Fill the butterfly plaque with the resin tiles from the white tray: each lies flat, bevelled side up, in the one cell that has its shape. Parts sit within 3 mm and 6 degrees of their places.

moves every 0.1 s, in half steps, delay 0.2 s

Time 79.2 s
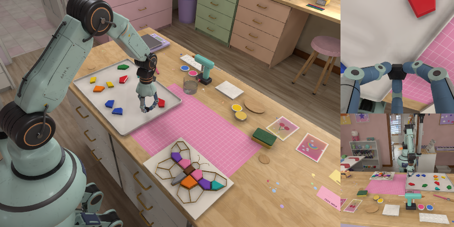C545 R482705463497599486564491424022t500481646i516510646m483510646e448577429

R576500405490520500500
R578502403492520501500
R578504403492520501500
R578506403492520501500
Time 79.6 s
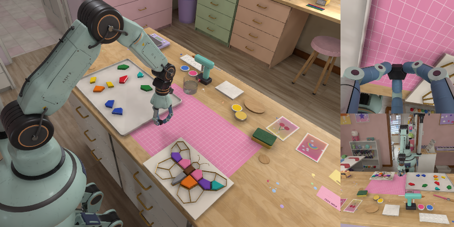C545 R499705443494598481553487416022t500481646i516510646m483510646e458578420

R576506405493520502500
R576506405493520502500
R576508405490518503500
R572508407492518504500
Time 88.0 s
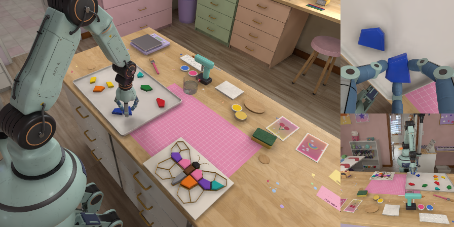C545 R459706459493600501592507463037t500474646i523514646m478513646e440568424

R596498415499464504500
R597498418498464506500
R598498416496464505500
R598500416496464505500
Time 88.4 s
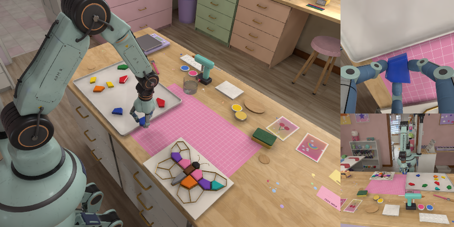C545 R480705441489599500599511488036t500474646i523514646m477513646e451569415

R598502416496466505500
R598502416496466505500
R597502418498464503500i490492496m509496497
R598504416496464502500
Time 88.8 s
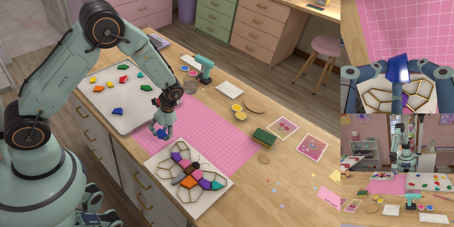C545 R501704423485599495598516513036t500474646i523514646m477513646e462574407

R597506418495464504500
R597508418495464504500
R595508420495466504500
R591508422493468502500
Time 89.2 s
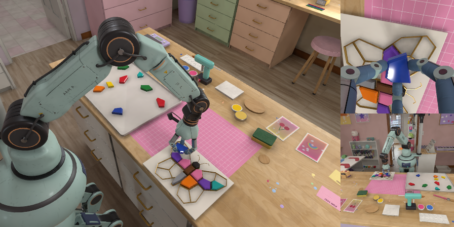C545 R523705405483598490590519538036t500474646i523513646m478513646e473583399

R586510428494468501500
R567510446494474501500
R545508462496484499500
R522504482498492499500
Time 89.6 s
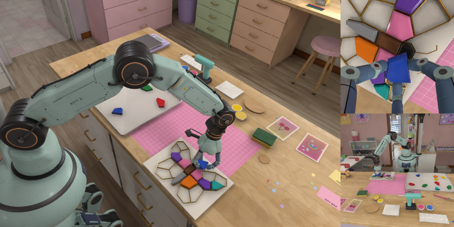C545 R543706387484597483578523559036t500474646i524513646m478513646e483596391

R506502495
hold
hold
hold
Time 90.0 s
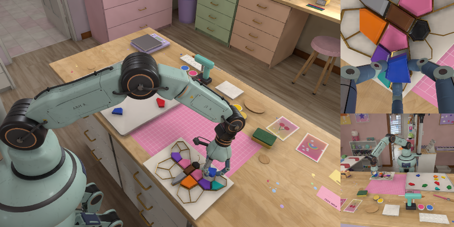C545 R549707382485597480573524564036t500474646i524513646m478513646e486601389

R502512501499502502500m508494497
R502524501499504502500
R502524501
R500518500
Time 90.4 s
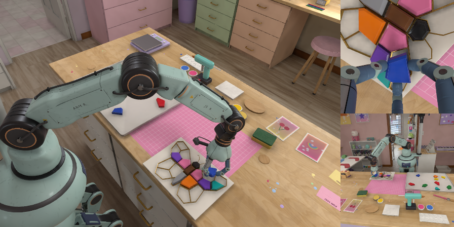C545 R549708382485597480573525564036t500474646i524513646m478513646e486602389

R500510500
hold
hold
Rt500507498i492494497m506496498
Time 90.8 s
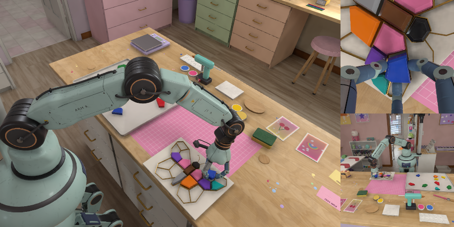C545 R549712382484597480574525563036t500474646i523513646m478513646e487605389

R500502500t500502499i497498499m502499499
Rt500499500i501501500m499501500
R500498500t500497500i503502500m497502500
R500486500t500495500i504502500m496503500
R499476502t500486500i512507500m489507500
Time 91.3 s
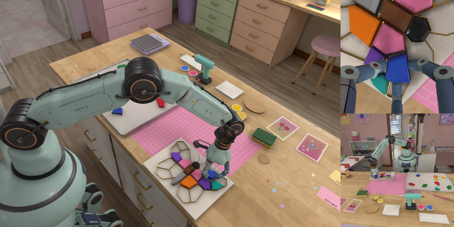C545 R549713382484597480574525563039t500472647i525514647m476513646e487605389

R491478508t500489500i509505500
R481482518500496500500
R463486537501490498500
R443490557503484500500
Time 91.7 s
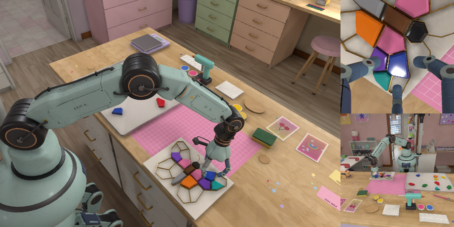C545 R548709384484597480573525563062t500460647i534519647m467519646e486602390

R426492572504480498500
R417492580504478498500
R411492585504478498500
R411494585506478499500
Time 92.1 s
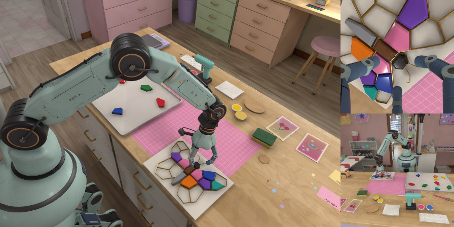C545 R534706397489597480565522573065t500460647i535520647m465520646e479591396

R411496585506478499500
R410496587504478501500
R414496585504478501500
R414498585506478499500
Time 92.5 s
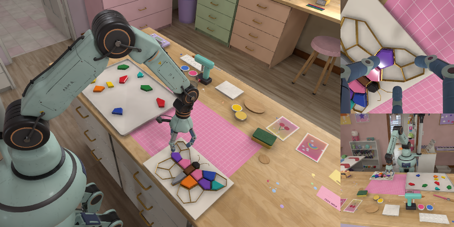C545 R515705415494598481552519583065t500460647i535520647m465520646e468580406

R411498585506476499500
R410498587506476502500
R411500588506476502500
R414500585506478499500
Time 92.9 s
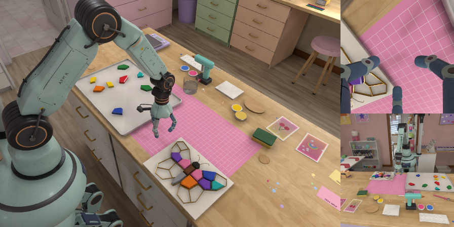C545 R495705434498599484536516592065t500460647i535520647m465520646e457574415

R411502585507478501500
R411502585506478502500
R414502585506478502500
R412502587506476502500
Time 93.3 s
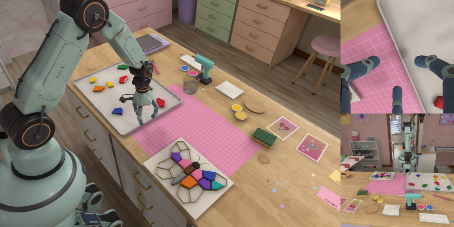C545 R476705453501599487520512597065t500460647i535520647m465520646e446571423

R412504587506476502500
R412504587506478502500
R412506584506478502500
R411506585506476502500
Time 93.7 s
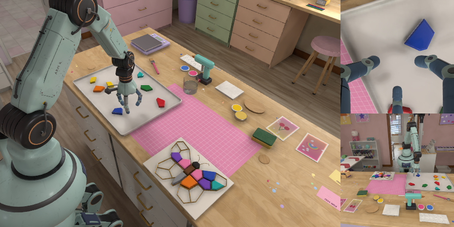C545 R456706471502600491502509600065t500460647i535520647m465520646e436572432

R411506585505476504500
R412508587505478504500
R414508585506478502500
R412508587506476502500
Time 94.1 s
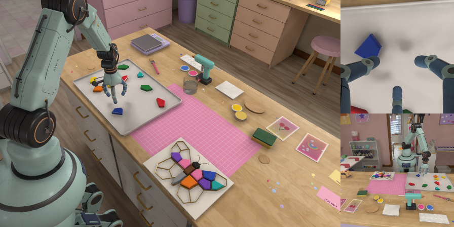C545 R436707490502600494485506599065t500460647i535520647m465520646e427575441

R416510582506478505500
R421510575505480504500
R440510557505484504500
R459508539503488502500
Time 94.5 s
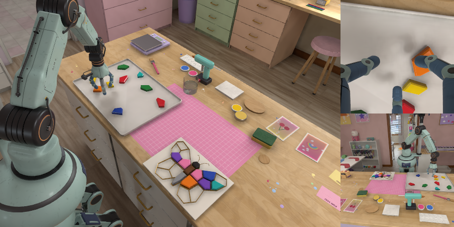C545 R418709508501600498468502595065t500460647i535520647m465520646e417582450

R481504521
hold
R500500500
hold
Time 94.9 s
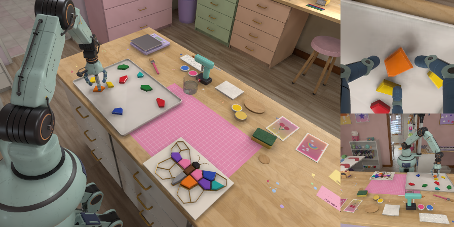C545 R410710516500600499461501592065t500460647i535520647m465520646e412587454

R500502500t500505500i496498500m504498500
R501514498
R501526498t500505500i496498500m504498500
R501528498t500505500i496497500m504497500
R500524500t500505500i496497500m504497500
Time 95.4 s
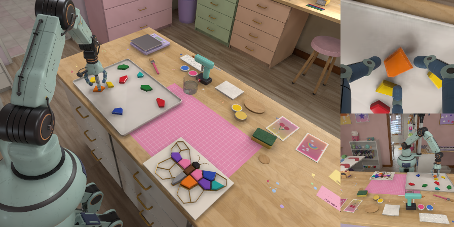C545 R410711515500600500462500592059t500463647i533519647m467519646e412588455

Rt500505500i496497500m504497500
R500504500t500505500i495498500m504498500
Rt500502500i495498500m504498500
Rt500503499i496498499m503498499
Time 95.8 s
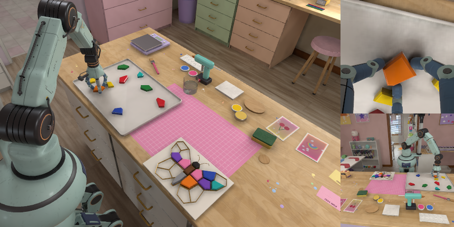C545 R410716515500600500462500592048t500469647i528516647m472516646e412591456

Rt500506498i492496497m507496497
R500500500t500509497i489493496m511493496
R500484500t500509497
R501468498
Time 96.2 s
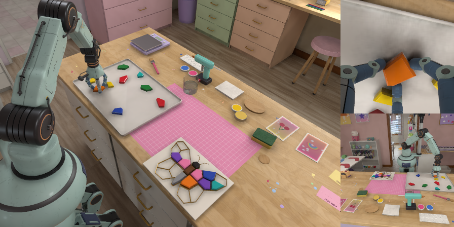C545 R410716515500600500462500592045t500470647i526516646m473516646e412591456

R507466491500504500500i493494497m507494497
R518472481500510500500
R533482460502522501500
R551488438502532501500
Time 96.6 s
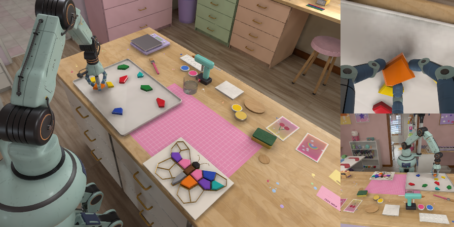C545 R411710514500600500464500593042t500470647i525515646m475515646e412587454

R565488419503540500500i493493497m506493498
R574488408503546500500
R576490405500550500500
R578492403500550500500
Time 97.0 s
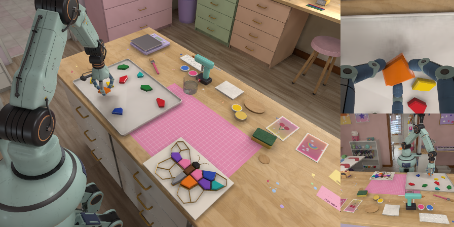C545 R423707500500600502488498599042t500470647i525515646m476515646e418578446

R576494405501548498500
R576494405501548498500t500510497i494492497m505493498
R578494403501550498500
R576496405501548498500
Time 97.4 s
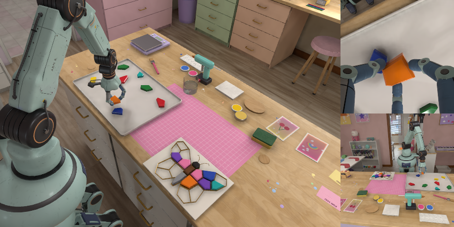C545 R440706478501600504526496597042t500470647i525515646m476514646e427570435

R576498405501548498500
R576498405500548497500
R576498405500548497500
R576498405500550497500
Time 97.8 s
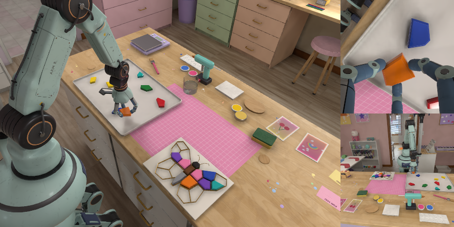C545 R457705458503600505559494580041t500470647i525514646m476514646e436565424

R576500405500548497500i496495498m506493497
R578500406500548497500
R580502403500548497500
R578504403500548497500
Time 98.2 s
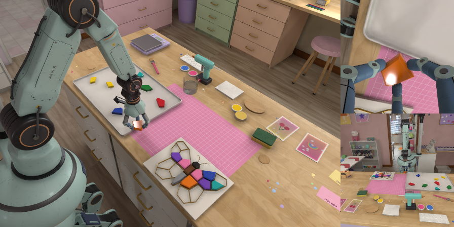C545 R471705440505600504582493557041t500470647i524512645m475514646e443563414

R578504403498548496500
R580504403498550496500m507491496
R579506405498550496500
R578508406498548496500i496497498m506491496
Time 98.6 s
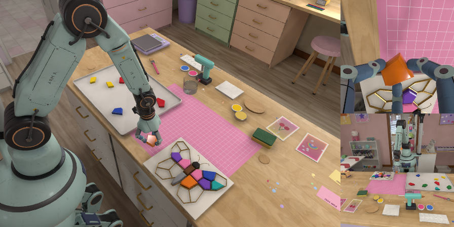C545 R491706416508600502598492519042t500470647i524512645m474515646e451564404

R574510408500546497500
R569508414500542497500
R554508433497534498500
R537508455497524498500t500510496i497497499
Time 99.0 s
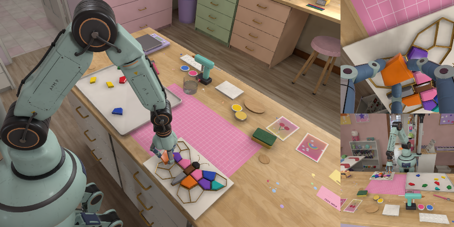C545 R507707396510600499598490483041t500470647i524512645m474514646e460568394

R519504479
R505502494
hold
R502500501500500500500
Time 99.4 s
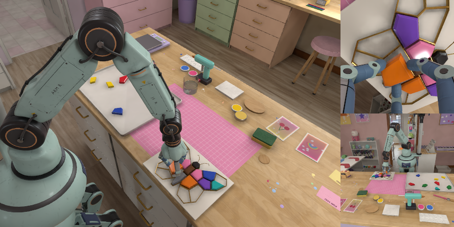C545 R514708388511599497595489469041t500471646i524512645m473514646e465571390

hold
R500500500
Rt500509497i498498499m508491496
R502504501501498498500
R503508502500496497500
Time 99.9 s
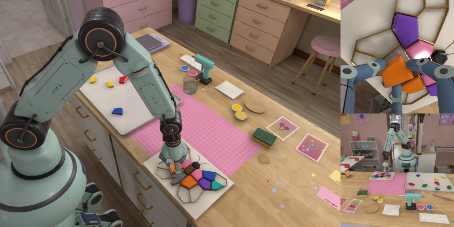C545 R514708388511599497595489469042t500471646i524512645m473514646e465571390

R502510504500496497500
R502510504501496498500
R502510501
R500508500
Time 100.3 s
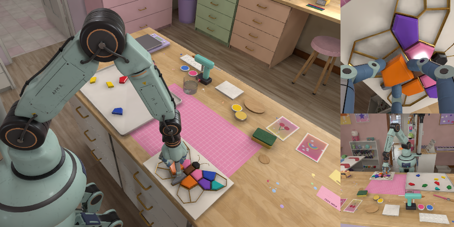C545 R514710388512599497595488471042t500470646i524512645m473515646e466572390

hold
hold
hold
R500502500t500505499i499499500m504495499
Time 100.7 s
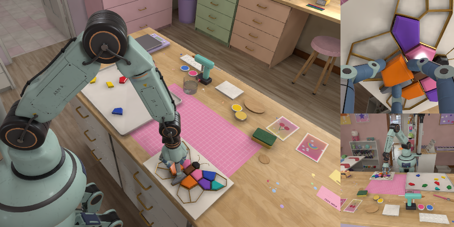C545 R515712389512599498595487472042t500470646i524512645m473515646e467573390

Rt500501500i499500500m501500500
Rt500498500i502501500m498501500
R500496500t500496500i504502500m496502500
R500490500
R499482502t500497500i504502500m498501500
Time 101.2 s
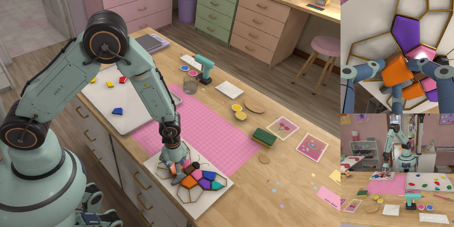C545 R515712389512599498595487472044t500469647i524513645m472516646e467573390

R493480509i503503501
R486484522i503503501m500501500
R471488544500498503500t500499500
R458492566500496503500
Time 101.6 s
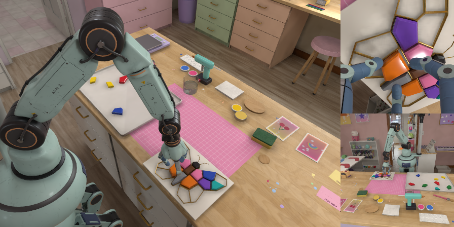C545 R514709389513599498595487472052t500465647i529515646m469517646e465571390

R445492587500496503500i501501500
R435492599500496503500
R433494602500494503500
R434496601502494504500
